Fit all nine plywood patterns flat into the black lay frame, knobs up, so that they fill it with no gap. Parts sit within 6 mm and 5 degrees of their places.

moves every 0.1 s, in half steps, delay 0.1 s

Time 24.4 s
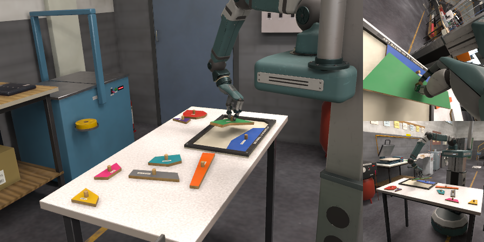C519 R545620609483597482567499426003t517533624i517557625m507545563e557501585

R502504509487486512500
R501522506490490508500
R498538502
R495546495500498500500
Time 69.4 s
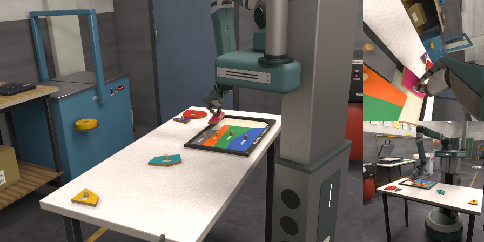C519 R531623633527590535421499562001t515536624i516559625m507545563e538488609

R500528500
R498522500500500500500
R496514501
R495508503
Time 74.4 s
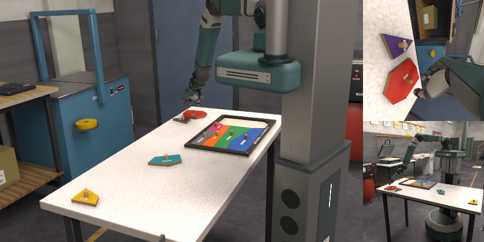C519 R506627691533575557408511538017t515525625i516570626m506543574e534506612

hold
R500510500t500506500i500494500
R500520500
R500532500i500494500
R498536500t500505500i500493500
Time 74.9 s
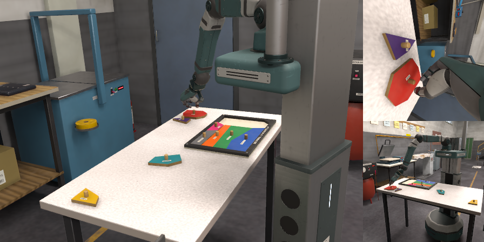C519 R506631691533575557408511538009t516530625i516564626m506543574e534510612

R498530498t499505500i500494500
R498518500t499505500i500493500
R500508500t500501500i501493500
R500502500t501503499i501495499
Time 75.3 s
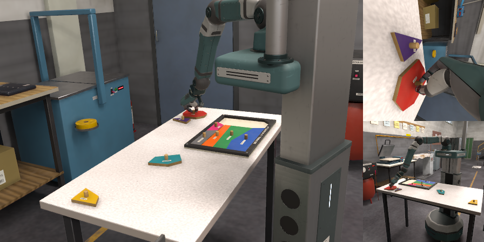C519 R506635691533575557408511538003t515533625i516559627m506543574e534514612

Rt501507498i501492497m500500497
Rt501510497i501492496
Rt501511497i501491497m500500497
Rm500500497
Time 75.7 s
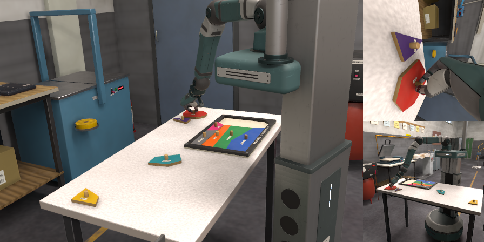C519 R506636691533575557408511538002t515534624i516558626m506544571e534514612

Rm500500497
R500498500498502502500i502490497m500500497
R500496502495506505500
R502494502489516512500m500500497
R501494504484526519500
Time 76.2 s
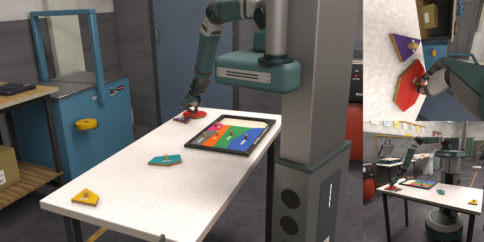C519 R506635691532579552410509542002t515534625i516557626m506544568e534513612

R501494506480534526500
R503496507479538530500m500500497
R503496507478540528500
R503496505474540527500
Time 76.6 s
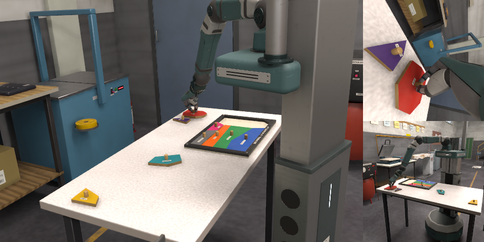C519 R506635691526591531423500564001t513534624i516557626m506544565e536512613

R503496505476542526500t504510498m500501498
R503498505478542526500
R505500505480544526500
R505500505482544527500
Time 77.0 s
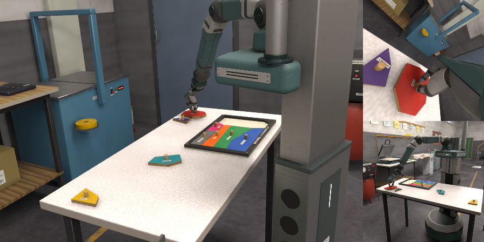C519 R506635691513599508446500584002t514534625i516557626m506545563e537513614

R505498503486544530500
R506498501490544529500
R506500501492540527500
R504498501495534523500
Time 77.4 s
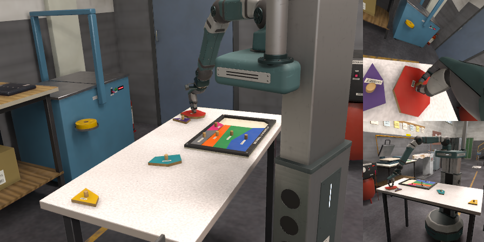C519 R507634692494600498475500597002t515534625i516557626m506545563e539513614

R504490501497524516500
R502478500498514510500
R502456498
R505434497500500500500
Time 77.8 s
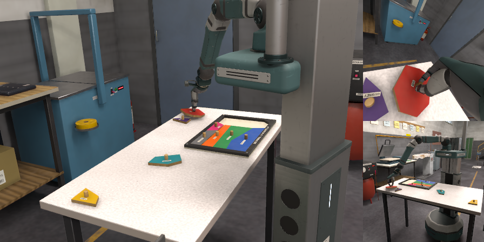C519 R507630692485599498487500599002t516534625i516557626m506545563e540508614

R521420486494490489500
R541418472488478477500
R551434464482466468500
R553454460477456464500
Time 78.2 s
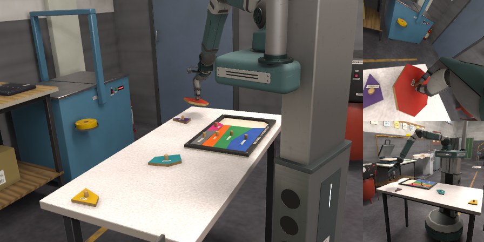C519 R515614686500600490474509596002t516534625i516557626m506545563e543491612

R549470461473452464500
R546478465472450468500
R542482466471448471500
R540486466471446473500
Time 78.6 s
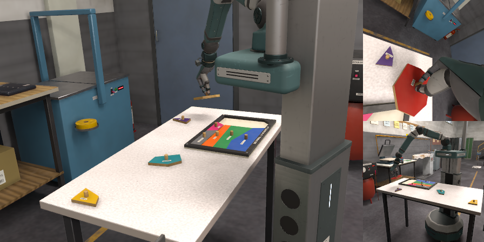C519 R526608678529593478448535578002t516534625i516557626m506545563e545485611

R540488467470444477500
R540490467469444481500
R538494467468444485500
R536498467468444489500
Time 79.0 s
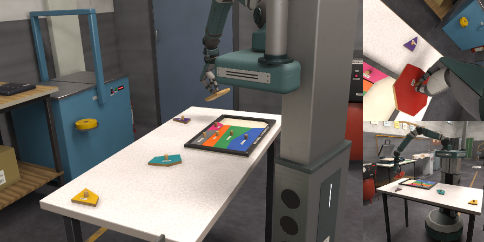C519 R535606671551582475429557543002t516534625i516557626m506545563e547487612

R536500467467444493500
R536500465466446497500
R538502465465446501500
R538504465464446505500
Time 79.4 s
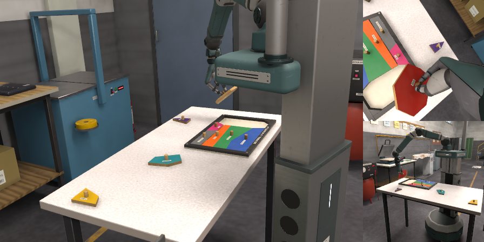C519 R543606664563575480423564497002t516534625i516557626m506545563e549491614

R538508463462448506500
R541510462461450510500
R543512460462452514500
R546514459461454520500
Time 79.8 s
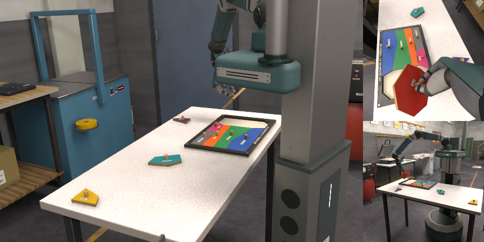C519 R553608656564575484428551452002t516534625i516557626m506545563e552497616

R548518455460456524500
R551522452462462527500
R551528453466470526500
R545532460473478523500
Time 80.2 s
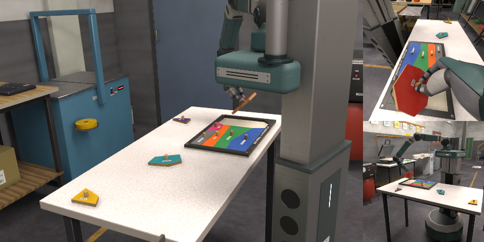C519 R563613646555581479439521423002t516534625i516557626m506545563e558505618

R531532472482486517500
R516528481490494510500
R508520491495498503500
R503512496
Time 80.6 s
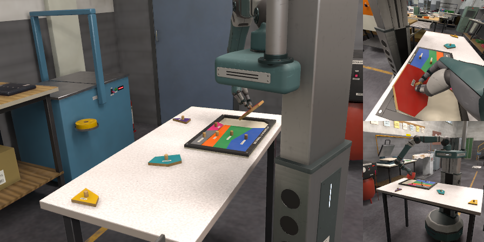C519 R568619642549583475443509418002t516534625i516557626m506545563e561511619

hold
R498502500
hold
hold
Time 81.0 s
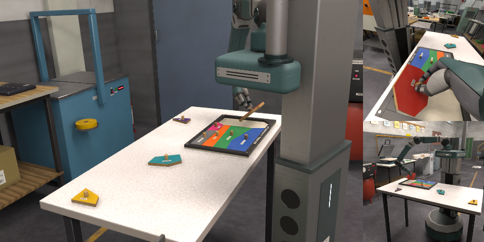C519 R568620642549583475443509418002t516534625i516557626m506545563e561511619

R497506504501502496500
R494516507499506494500
R495532503499504494500
R496540497
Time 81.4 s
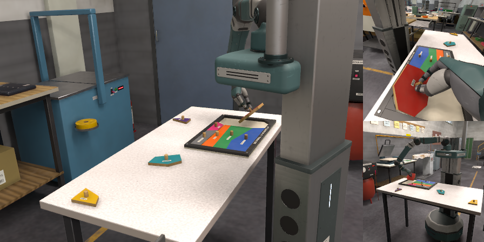C519 R568623643551582473441510420002t516534625i516557626m506545563e561517619

R502538488498500500500
R510528484496500501500
R511518486497500504500
R508512491
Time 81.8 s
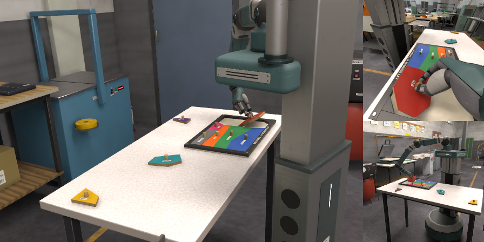C519 R569629640550582472441508420002t517534625i516557626m506545563e562522619

R505508497498500502500
R505506497
R504506499498500502500
R504508501
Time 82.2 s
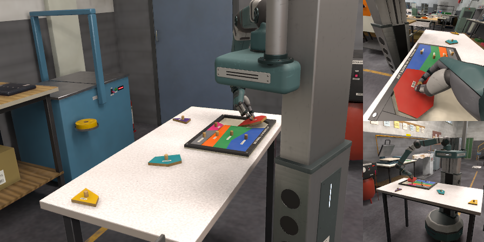C519 R570631639549582470441506419002t517534625i516557626m506545563e563524619

R506510501498500502500
R508510500497500504500
R509512498497500504500
R509512496497500504500
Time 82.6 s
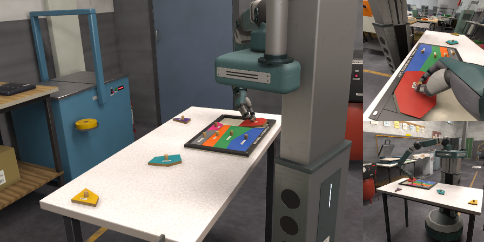C519 R572633639548582469441504419002t517534625i516557626m506545563e564528618

R509506496
R509502494500500502500
R509498496502500502500
hold
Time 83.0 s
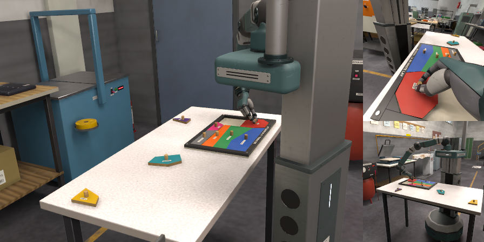C519 R574634638546583469441502419002t516534625i516557626m506545563e566528618

hold
R500500500
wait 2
Rt500505499i500495499
Rt500499500i500499500
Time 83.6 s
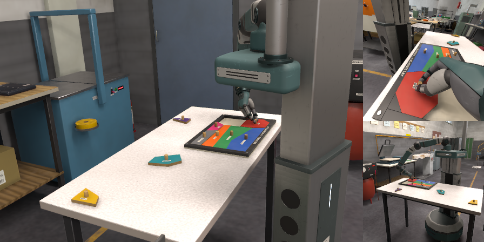C519 R574634638546583469441502419002t516534625i516558626m506545563e566527618

Rt500498500i500502500
Rt500496500i500504500
Rt500490500i499510499m500500502
Rt500490499i499512498m500497504
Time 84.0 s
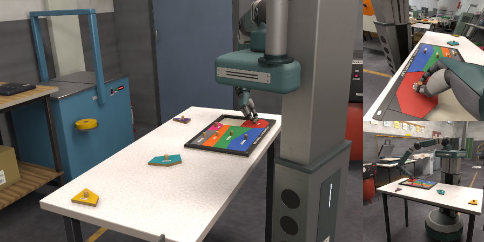C519 R574634638546583469441502419009t516530625i516562626m506545563e566527618

Rt500494499i500508499m500499507
Ri500503500m500500504
Rm500500506
Rm500500505
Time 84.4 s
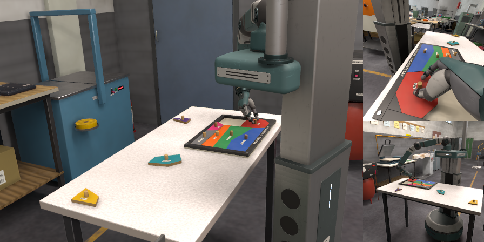C519 R574634638546583469441502419018t516524624i515570626m506543569e566527618

R500494500m500500505
R500484500i500499500
R495468497
R484452490502498498500
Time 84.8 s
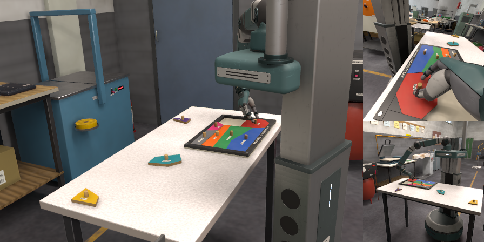C519 R574631638546583469441503419018t516524624i515570626m506543574e565523619

R457448479506494493500
R426458462511492488500
R404472449518490483500t499500500
R397482444522490482500
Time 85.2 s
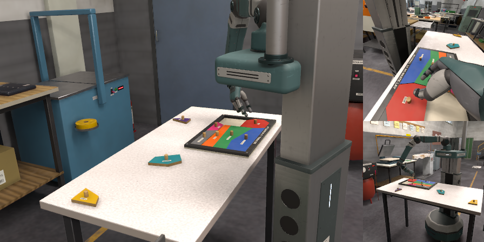C519 R560622631555581479447514417017t516524624i516569626m506543574e553505617

R396488441524492483500
R399492438526494485500
R403494437529496488500
R403494437533498491500
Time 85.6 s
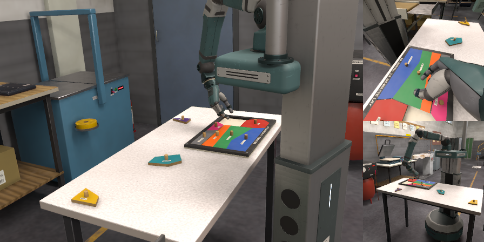C519 R537620618564576498454536419017t515524624i516569626m506543574e532492608

R405494437532502493500
R405494435533504497500
R407494435533504501500
R408494433531506507500
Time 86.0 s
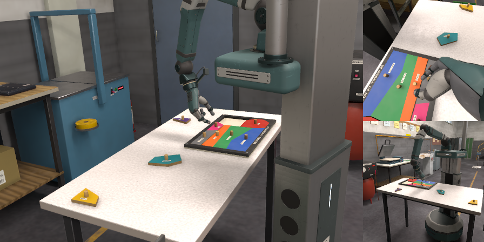C519 R516618604567573515454556431017t515524624i516569626m506543574e515483593

R410496434530510511500
R412496434530512514500
R412496432527514516500
R412498430523516519500
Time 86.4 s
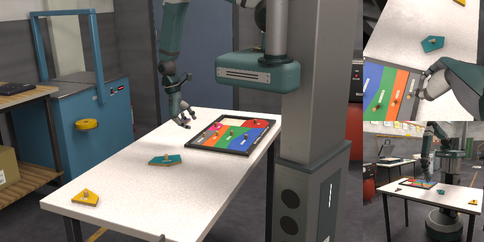C519 R496617588562574526444565448017t515524624i516569626m506543574e503477576

R413500428520518523500
R413500426517520524500
R414500425513522525500
R413502420510522529500
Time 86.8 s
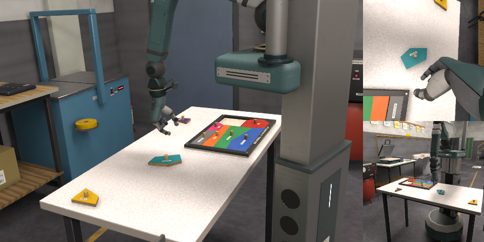C519 R478617572553580527428560465017t515524624i516569626m506543574e497474561

R415502419506522530500
R418504415502522529500
R418506413498522528500
R421506412494522529500
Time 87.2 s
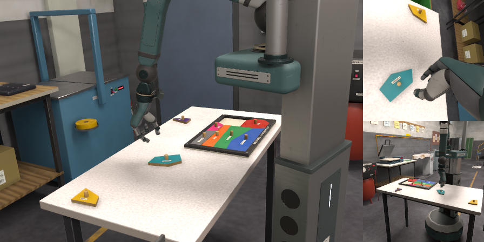C519 R460618554539589521413544479017t515524624i516569626m506543574e493475548

R421506410492522529500
R423508408488520528500
R426508407486520526500
R428508405484518525500
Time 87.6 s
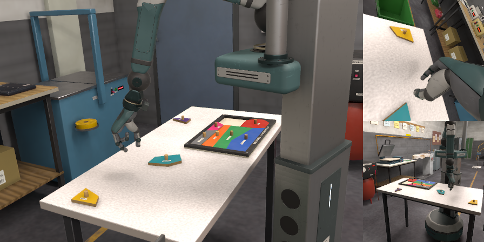C519 R444619535524597509404525490017t515524624i516569626m506543574e490479536

R430510405483516523500
R432510404481514521500
R435512402482512519500
R437512401482510519500
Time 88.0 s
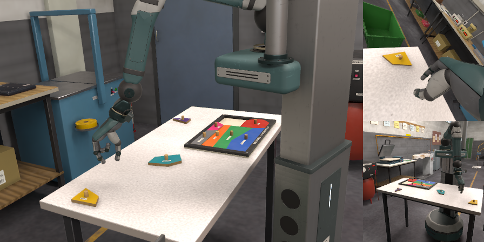C519 R430621514510599495400510498017t515524624i516569626m506543574e487486525

R446514409483506515500
R455516421485504511500
R465516442490502508500
R478516461492502507500
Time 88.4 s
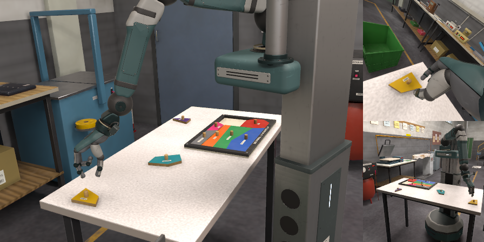C519 R419624497501599484400501501017t515524624i516569626m506543574e486494517

R487514475
R493510486498500502500
R499508496
hold
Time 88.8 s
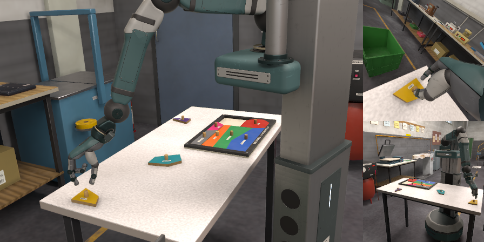C519 R418627493500598482400500501017t515524624i516569626m506543574e486497515

R500500500
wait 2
R502510500t500504500i499494500
R502520502
R502532502t500504500i500494499
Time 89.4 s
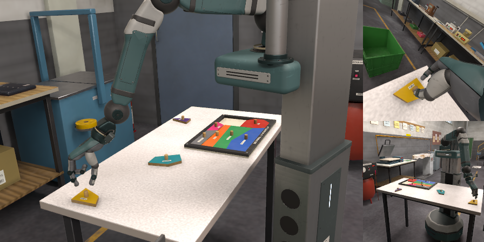C519 R418628493500598482400500501015t515525624i515567626m506543574e485499515

R500536502t500504500i501493499
R500528500t500504500i501494500
R502518500t500504500
R502508500t500504500i500496500
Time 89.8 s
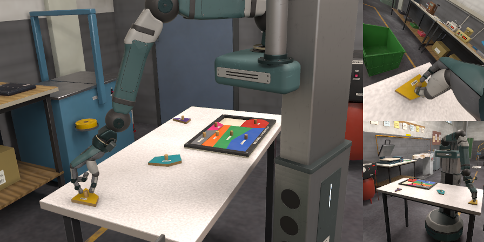C519 R418635493500598482400500501006t515530624i516560625m506543574e484505515

Rt500504500i500494500
Rt500502500i500499500
Rt500503499i501496498
Rt501507498i502493497m500500497
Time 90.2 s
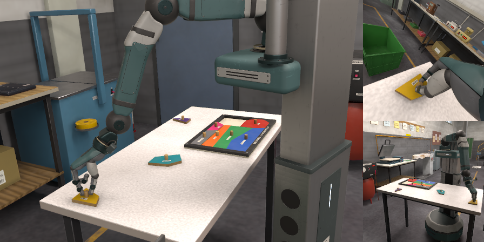C519 R418635494500598482400500501003t515532625i516558626m506543574e484505515

Ri501492497
Rt501508498i501492498m500500497
Rm500500497
Rm500500497
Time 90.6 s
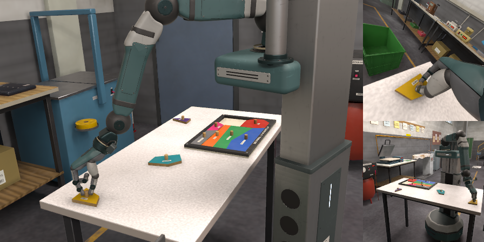C519 R418635494500598482400500501002t515533624i516556625m506544571e484505515

R500490500m500500497
R500476500
R503454505m500500497
R507436516502500498500
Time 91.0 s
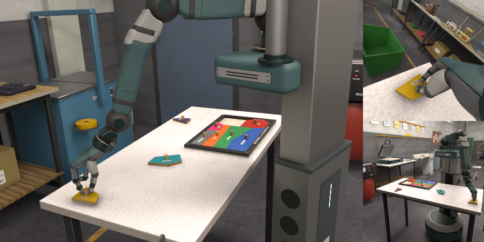C519 R418632494500598482400500501002t515533624i516556626m506544568e485500515

R521432545509498496500
R538440573514494493500m500500497
R548460592521490490500
R554478601523486487500
